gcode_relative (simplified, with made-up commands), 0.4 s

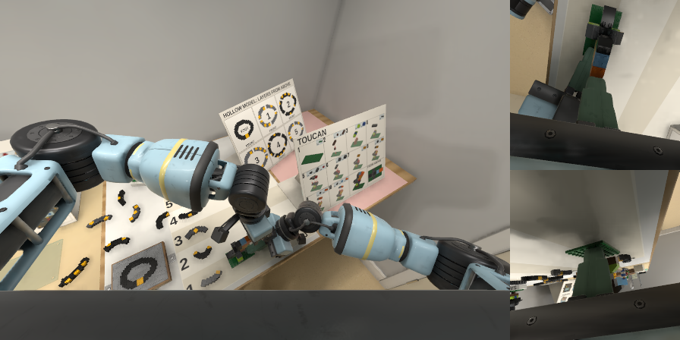R 336 11 18, -19 74 -65, -97 -26 -1, 0. L 347 10 111, 0 0 -100, 86 51 0, 0. Base. Head 0 48. Camera 146 0 592, 67 0 -74, 0 -100 0

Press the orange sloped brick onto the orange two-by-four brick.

T1 G91 G1 X0.0 Y0.0 Z0.0 A0.0 B0.0 C0.0 S0.5
T2 G91 G1 X0.3 Y0.3 Z-9.5
